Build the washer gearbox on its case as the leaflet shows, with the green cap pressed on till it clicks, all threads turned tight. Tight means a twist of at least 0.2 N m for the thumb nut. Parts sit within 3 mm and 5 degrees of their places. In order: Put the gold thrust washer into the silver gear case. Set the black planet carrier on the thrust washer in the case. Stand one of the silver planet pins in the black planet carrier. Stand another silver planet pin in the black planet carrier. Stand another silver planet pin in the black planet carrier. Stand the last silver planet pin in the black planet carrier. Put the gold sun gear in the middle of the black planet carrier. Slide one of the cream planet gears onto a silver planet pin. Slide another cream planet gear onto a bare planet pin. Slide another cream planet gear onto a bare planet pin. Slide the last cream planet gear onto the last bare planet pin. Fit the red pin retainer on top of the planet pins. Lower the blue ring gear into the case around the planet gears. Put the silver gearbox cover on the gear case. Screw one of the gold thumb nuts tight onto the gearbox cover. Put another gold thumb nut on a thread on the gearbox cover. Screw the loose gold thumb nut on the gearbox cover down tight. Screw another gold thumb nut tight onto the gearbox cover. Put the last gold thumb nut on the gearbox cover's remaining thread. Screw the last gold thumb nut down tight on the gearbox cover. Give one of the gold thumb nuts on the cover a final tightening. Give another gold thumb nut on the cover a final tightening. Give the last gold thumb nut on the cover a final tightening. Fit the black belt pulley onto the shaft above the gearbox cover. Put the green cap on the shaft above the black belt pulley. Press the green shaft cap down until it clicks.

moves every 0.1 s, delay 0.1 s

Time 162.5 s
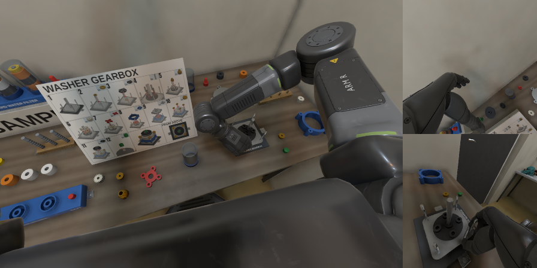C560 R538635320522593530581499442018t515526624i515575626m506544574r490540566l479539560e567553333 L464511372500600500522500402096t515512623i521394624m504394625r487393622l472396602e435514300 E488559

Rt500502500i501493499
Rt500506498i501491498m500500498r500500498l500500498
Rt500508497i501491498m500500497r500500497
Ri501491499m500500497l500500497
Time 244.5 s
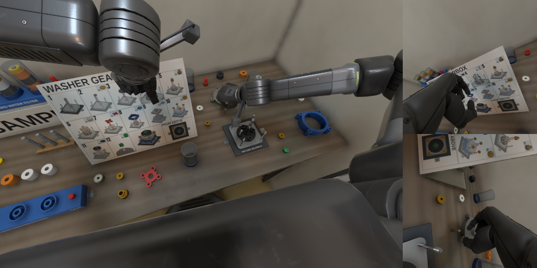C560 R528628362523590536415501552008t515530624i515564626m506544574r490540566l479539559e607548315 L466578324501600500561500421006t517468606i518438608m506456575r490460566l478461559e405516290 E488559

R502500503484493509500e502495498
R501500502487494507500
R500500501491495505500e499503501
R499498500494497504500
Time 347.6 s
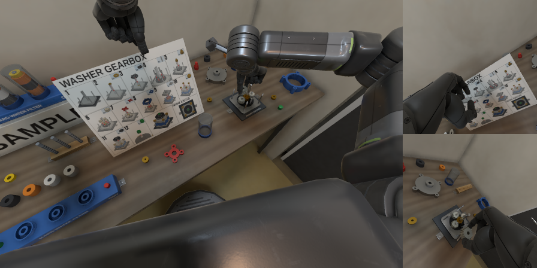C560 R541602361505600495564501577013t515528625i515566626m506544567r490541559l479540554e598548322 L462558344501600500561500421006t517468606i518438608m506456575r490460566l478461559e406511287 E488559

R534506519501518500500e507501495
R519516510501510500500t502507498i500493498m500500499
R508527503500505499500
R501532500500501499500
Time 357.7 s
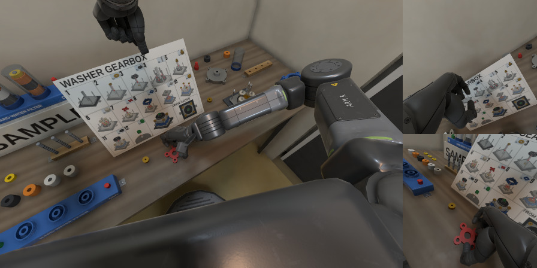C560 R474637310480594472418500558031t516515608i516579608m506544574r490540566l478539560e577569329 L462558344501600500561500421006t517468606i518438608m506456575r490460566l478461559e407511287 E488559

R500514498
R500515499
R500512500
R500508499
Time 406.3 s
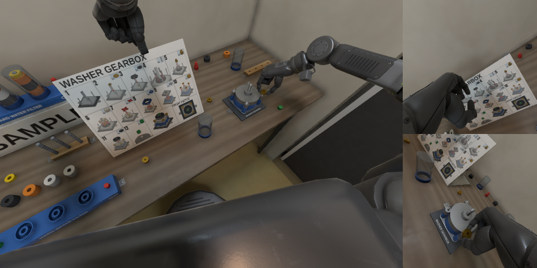C560 R566619373499600499412500547010t516528624i516563625m507544566r490542559l478541554e623554297 L462558344501600500561500421006t517468606i518438608m506456575r490460566l478461559e406511287 E488559

hold
hold
hold
R499500498t500508498i500492497r500500499l501500499
R499502498t500509498i501491497m500501498r500501498
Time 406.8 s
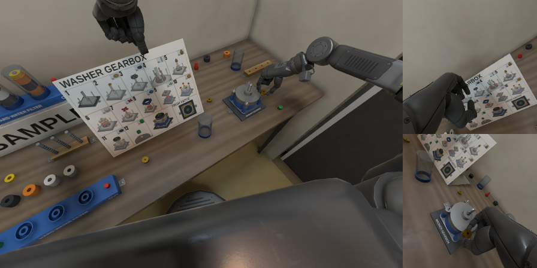C560 R566619374499600499412500547010t516528624i516563625m507544566r490542559l478541554e623554297 L462558344501600500561500421006t517468606i518438608m506456575r490460566l478461559e406511287 E488559

R500502498t500510498l500501498
R500502499500502499500t501510498m500501498r500501498
R500500499500514499500
R500500498500527499500i501491498m500500499
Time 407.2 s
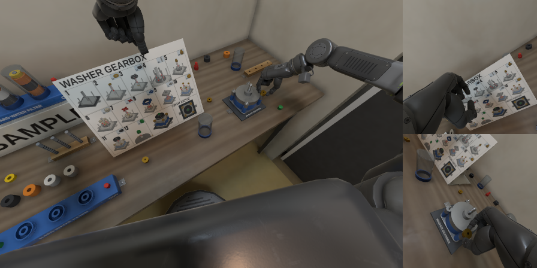C560 R566620373500600499412500548010t515529624i516563625m507545564r490543557l478542552e623555297 L462558344501600500561500421006t517468606i518438608m506456575r490460566l478461559e406511287 E488559

R501498497501535500500
R501498497501537500500
R500498498500537500500
R500499498500538500500
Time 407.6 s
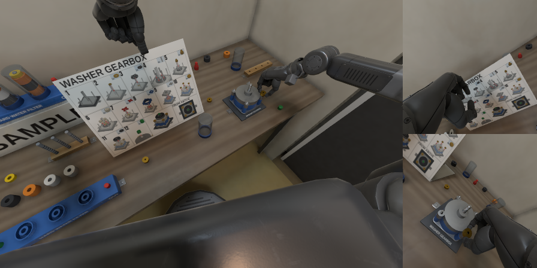C560 R567620373500600500437500578009t515530624i515564626m507545563r490543556l478542551e626553293 L462558344501600500561500421006t517468606i518438608m506456575r490460566l478461559e406511287 E488559

R500499498500539499500e497508504
R500499498500545499500e494513509
R500499498500549500500
R500498499501538500500t502506498
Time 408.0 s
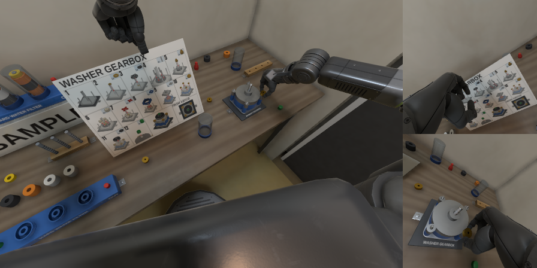C560 R567620373500600499483501599009t515531624i515564626m507545563r490543556l478542551e625555294 L462558344501600500561500421006t517468606i518438608m506456575r490460566l478461559e406511287 E488559

hold
hold
hold
Rt500507498i501491497
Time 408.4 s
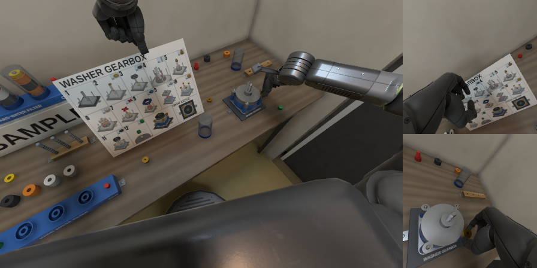C560 R567620373500600501517499599010t516529624i515563626m507545563r490543556l478542551e623557297 L462558344501600500561500421006t517468606i518438608m506456575r490460566l478461559e406511287 E488559

Rt500503499i500496499
Rt500499500i500501500
R498498498t500499500i500501500
R493498499t500498500i500502500
R487498499t500497500i500502500
R486499493t500497500i500502500
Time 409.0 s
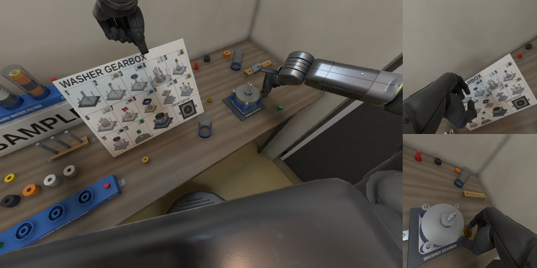C560 R567620373500600500517500599012t516528624i515565626m507545563r490543556l478542551e622558298 L462558344501600500561500421006t517468606i518438608m506456575r490460566l478461559e406511287 E488559

R492499486t500499500i500502500
R509499484i500502500m500499504r500499502l501498502
R524499490
R528500507499501500500l500499502
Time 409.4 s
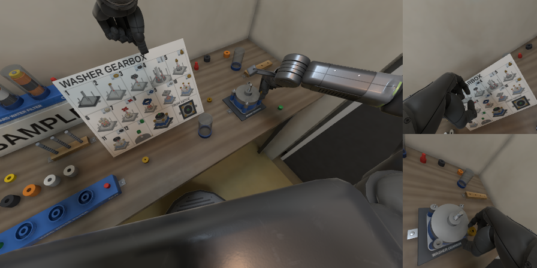C560 R564620370500600501516499599019t516526624i515574626m507544564r490543557l478541552e623558297 L462558344501600500561500421006t517468606i518438608m506456575r490460566l478461559e406511287 E488559

R518500523i500490498r500500502
R494498526m500500501l500500501
R475498515t500499501i500499500m500500504r500498503l500500503
R472498491t501501500m500500505r500498503
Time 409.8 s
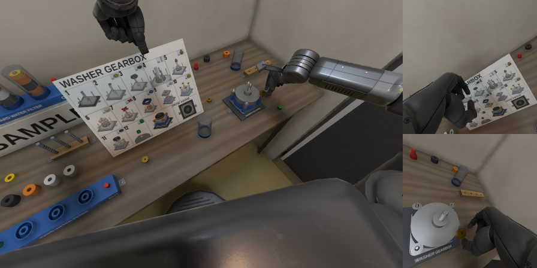C560 R570620376500600499517501599017t514524624i516568625m507544567r490542560l478540554e622558298 L462557344500600500561500421006t517468606i518438608m506456575r490460566l478461559e406511287 E488559

R481498474m500500502r500499503
R505499472t505506499m500500501l500500501
R524499484t501501500m499500502r500500502l501499502
R528500506
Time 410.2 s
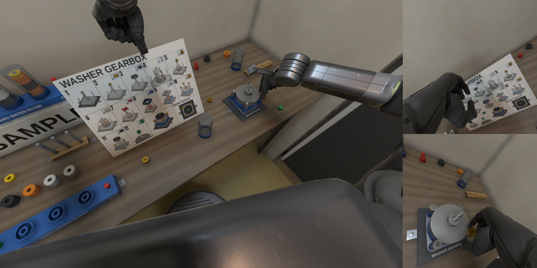C560 R563620371500600500517500599017t515524624i515570626m507544571r490540563l478540557e622558297 L462558344501600500561500421006t517468606i518438608m506456575r490460566l478461559e406511287 E488559

R519500523i499490498
R493499526t499500500r500500501
R474498515i499499500m500500501l500500501
R471498490i500501501
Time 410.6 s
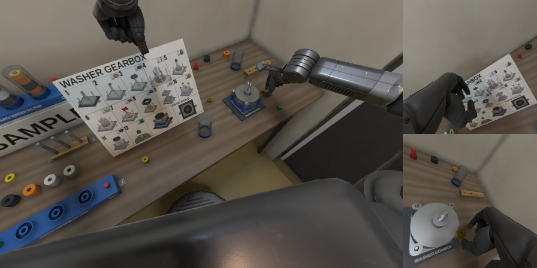C560 R570620376500600500517501599017t514523624i515568625m506543573r491540565l479539558e622558298 L462557344500600500561500421006t517468606i518438608m506456575r490460566l478461559e406511287 E488559

R481497474t507506500
R506499472t505506500
R524499484t501501500r500500501
R528500507
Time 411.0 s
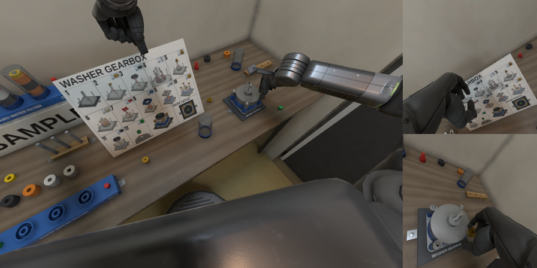C560 R564620370500600500516500599018t515525624i516572626m506543574r491540565l479539559e623559297 L462558344501600500561500421006t517468606i518438608m506456575r490460566l478461559e407511287 E488559

R518500523i499490498e496496507
R493499526e487502520
R474498514i500499500e484503523
R472498490
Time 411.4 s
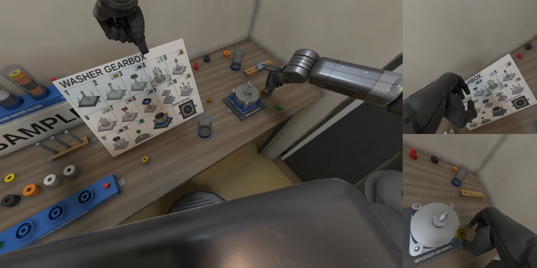C560 R570620375499600500517500599016t515525624i515569625m506543574r491540566l479539559e622558298 L462557344500600500561500421006t517468606i518438608m506456575r490460566l478461559e406511287 E488559

R481498473t507506500
R506498472t505506500
R524499483t501501500m500500501
R528500507
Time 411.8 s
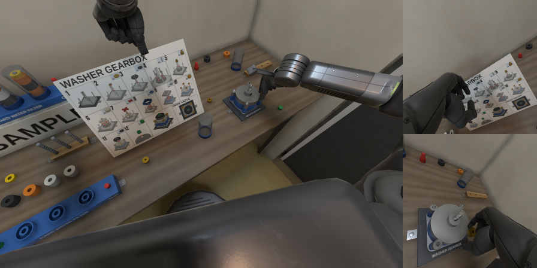C560 R564620370499600500516500599018t516525625i516572626m506543574r491540566l479539559e623559297 L462558344501600500561500421006t517468606i518438608m506456575r490460566l478461559e406511287 E488559

R519500523t499499500i499490498
R493498526i499494499
R475498515i499499500
R471498491
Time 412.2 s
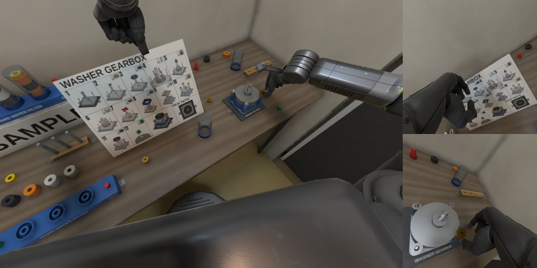C560 R570621376500600500517501599017t514523625i515568625m506543574r491540566l479539559e622559298 L462558344500600500561500421006t517468606i518438608m506456575r490460566l478461559e406511288 E488559

R481498474t507506500
R505499472t505506499
R524499483t501502500
R528500506
